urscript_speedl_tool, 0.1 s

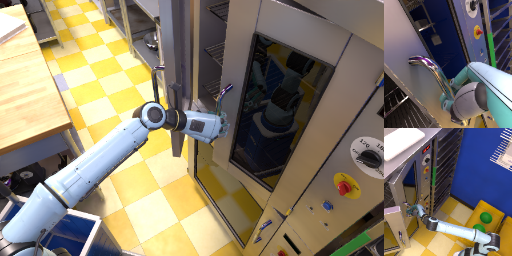R 93 661 601, 43 56 71, 86 -1 -51, 0, tips 17 51 146, 26 59 148, 5 61 148, -14 71 144, -33 60 130. Camera 1930, 0 77 64, 100 0 0

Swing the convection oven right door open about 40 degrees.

speedl(in_tool([-0.092, 0.013, -0.135, 0.00, 0.00, 0.00]), a=5)
rq_move(255)
set_thumb([0.000, 0.000, 0.000])
set_index([0.000, 0.000, 0.000])
set_middle([0.000, 0.000, 0.000])
set_ring([0.000, 0.000, 0.000])
set_little([0.000, 0.000, 0.000])
